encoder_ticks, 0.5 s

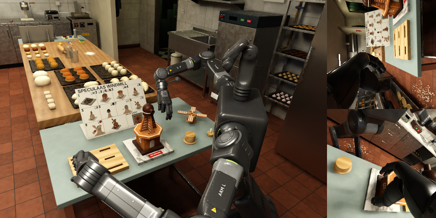R joints 120 62 -124 109 -43 73 92, 342 -240 172, 1 0 -100, -49 87 -1, 70, tips 15 4 125, 24 89 125, 7 89 126, -10 40 66, -21 39 60. L joints 52 78 -42 99 117 -49 -94, 518 360 234, 73 -3 -68, -5 99 -9, 23, tips 15 -28 124, 24 -65 125, 6 -66 126, -10 -40 66, -21 -39 59. Torso joints 334. Base. Camera 118 848 812, 19 -86 -48, -97 -24 4
3414,2758,636,3285,1564,2882,3098,70,15,4,125,24,89,125,7,89,126,-10,40,66,-21,39,60,2645,2932,1569,3174,3376,1495,977,23,15,-28,124,24,-65,125,6,-66,126,-10,-40,66,-21,-39,59,334,0,0,2048

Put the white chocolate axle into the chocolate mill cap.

3417,2762,635,3292,1562,2881,3102,70,15,4,125,24,89,125,7,90,126,-10,40,65,-21,39,60,2642,2938,1571,3180,3381,1498,976,23,15,-28,124,24,-65,125,6,-66,126,-10,-40,66,-21,-40,59,334,-82,5,2048
